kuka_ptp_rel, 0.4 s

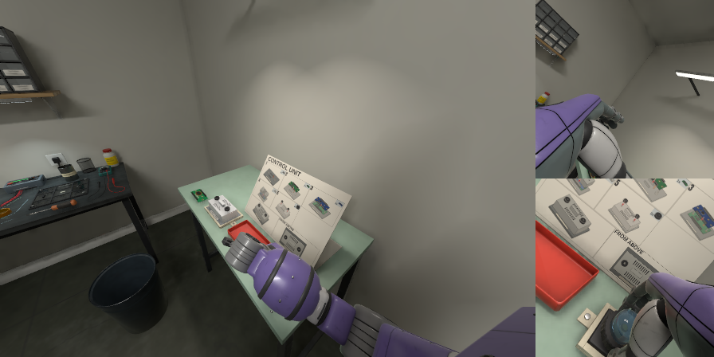R joints 44 14 -39 97 -11 -114 92, 472 -163 39, 0 0 -100, 42 -91 0, 48, tips 14 14 124, 23 78 126, 6 77 125, -10 43 56. L joints 29 35 32 111 97 -58 30, 479 311 410, 36 -92 -13, -89 -31 -34, 96, tips 15 12 123, 21 -106 124, 4 -106 125, -13 -107 122. Torso joints 488. Base. Head -20 30. Camera 140 -31 585, 81 -30 -50, -34 -94 0

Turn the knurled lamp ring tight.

R: PTP_REL {A1 -0.40, A2 0.82, A3 -0.38, A4 1.16, A5 0.45, A6 1.11, A7 -1.35}
R: GRIP(47.5)
R: SET_thumb({thumb_x -2.3, thumb_y -17.0, thumb_z 2.1})
R: SET_index({index_x 0.3, index_y 7.7, index_z 1.4})
R: SET_middle({middle_x 0.3, middle_y 7.6, middle_z 1.5})
